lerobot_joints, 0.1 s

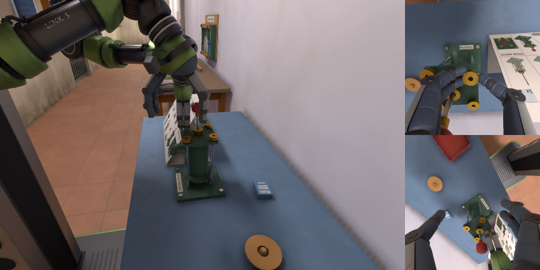R joints -21 -12 127 -30 -88 -135, 409 -155 1078, 0 0 -100, -86 50 0, 100, tips 0 -59 146, 12 58 146, -12 58 146. L joints -34 7 86 -38 -109 -72, 446 50 955, 0 1 -100, 16 99 1, 19, tips 0 17 143, 12 -18 146, -12 -19 146. Torso joints 823. Base. Camera 378 -580 1259, 18 86 -49, 98 -20 1
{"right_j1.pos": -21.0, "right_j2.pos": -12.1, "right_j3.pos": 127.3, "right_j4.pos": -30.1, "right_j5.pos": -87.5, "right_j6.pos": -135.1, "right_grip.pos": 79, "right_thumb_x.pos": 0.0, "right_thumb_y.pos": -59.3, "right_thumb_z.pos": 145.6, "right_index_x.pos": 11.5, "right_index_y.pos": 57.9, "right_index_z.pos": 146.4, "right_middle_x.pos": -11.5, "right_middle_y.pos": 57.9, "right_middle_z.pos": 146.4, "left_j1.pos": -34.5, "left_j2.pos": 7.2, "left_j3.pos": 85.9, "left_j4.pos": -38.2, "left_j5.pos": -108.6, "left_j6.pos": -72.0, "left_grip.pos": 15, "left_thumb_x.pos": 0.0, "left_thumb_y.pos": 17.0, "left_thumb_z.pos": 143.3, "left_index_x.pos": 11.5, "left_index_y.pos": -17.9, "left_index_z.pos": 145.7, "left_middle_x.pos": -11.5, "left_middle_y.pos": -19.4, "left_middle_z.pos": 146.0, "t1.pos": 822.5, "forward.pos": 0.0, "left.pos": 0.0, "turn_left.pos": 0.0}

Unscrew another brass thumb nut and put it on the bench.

{"right_j1.pos": -21.0, "right_j2.pos": -12.1, "right_j3.pos": 127.3, "right_j4.pos": -30.1, "right_j5.pos": -87.6, "right_j6.pos": -135.1, "right_grip.pos": 76, "right_thumb_x.pos": 0.0, "right_thumb_y.pos": -55.3, "right_thumb_z.pos": 145.6, "right_index_x.pos": 11.5, "right_index_y.pos": 53.5, "right_index_z.pos": 146.3, "right_middle_x.pos": -11.5, "right_middle_y.pos": 53.5, "right_middle_z.pos": 146.3, "left_j1.pos": -34.7, "left_j2.pos": 6.5, "left_j3.pos": 87.1, "left_j4.pos": -38.8, "left_j5.pos": -107.3, "left_j6.pos": -74.6, "left_grip.pos": 3, "left_thumb_x.pos": 0.0, "left_thumb_y.pos": -1.8, "left_thumb_z.pos": 135.5, "left_index_x.pos": 11.5, "left_index_y.pos": -2.0, "left_index_z.pos": 139.8, "left_middle_x.pos": -11.5, "left_middle_y.pos": -0.6, "left_middle_z.pos": 139.2, "t1.pos": 822.4, "forward.pos": 0.1, "left.pos": 0.1, "turn_left.pos": 0.0}
